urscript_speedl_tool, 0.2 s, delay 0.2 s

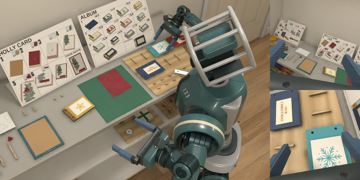R 164 1395 1574, -54 74 -40, -60 -1 80, 99. L -15 961 655, -82 7 57, 57 -1 82, 110. Base. Camera 2287, 1 75 66, 100 -1 0

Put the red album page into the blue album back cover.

speedl(in_tool([-0.169, 0.032, -0.148, -0.02, -0.07, 0.02]), a=5) # right
rq_move(25) # right
speedl(in_tool([0.000, 0.000, 0.000, 0.00, 0.00, 0.00]), a=5) # left
rq_move(0) # left
set_base([0.000, 0.000, 0.00])
